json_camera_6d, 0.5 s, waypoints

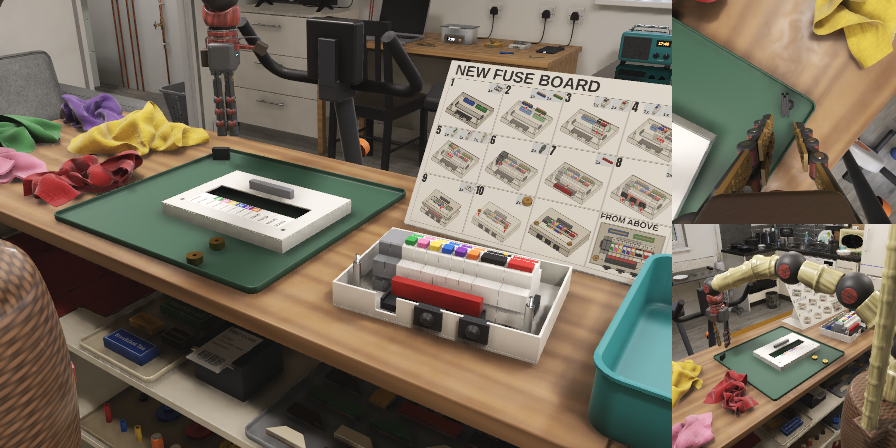R -235 -219 1424, 1 92 40, 3 -40 92, 28. Base. Camera 480, 0 -91 -42
{"arm": {"position": [-0.235, -0.219, 1.424], "rotation": [-1.000, -0.007, 0.030, 0.031, -0.397, 0.917], "gripper": 0.028}, "base": [0.000, 0.000, 0.000]}

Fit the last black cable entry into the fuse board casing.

{"arm": {"position": [-0.238, -0.217, 1.432], "rotation": [-1.000, -0.008, 0.021, 0.022, -0.411, 0.912], "gripper": 0.028}, "base": [0.000, 0.000, 0.001]}
